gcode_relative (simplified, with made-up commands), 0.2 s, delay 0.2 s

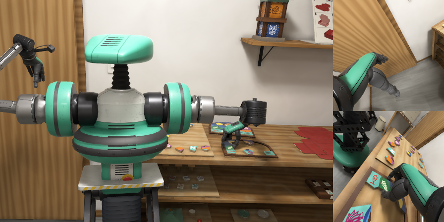R 326 -556 29, 0 4 -100, 19 98 4, 26, tips 15 18 124, 15 72 126, 7 45 63, -10 43 55, -22 42 50. L 447 373 329, 1 0 -100, -100 0 -1, 96, tips 15 12 123, 21 -106 124, 4 -106 125, -13 -107 122, -28 -104 102. Base. Camera -942 15 681, 93 -17 -33, -16 -99 5

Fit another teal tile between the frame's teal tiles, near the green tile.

T1 G91 G1 X-0.2 Y3.0 Z15.9 A0.0 B0.0 C0.0 S42.7
T1 M100 (thumb) -0.1 -3.5 0.0
T1 M100 (index) 0.0 3.8 -0.5
T1 M100 (middle) 0.0 -0.8 4.4
T1 M100 (ring) 0.1 -0.2 4.2
T1 M100 (little) 0.9 -1.0 3.7
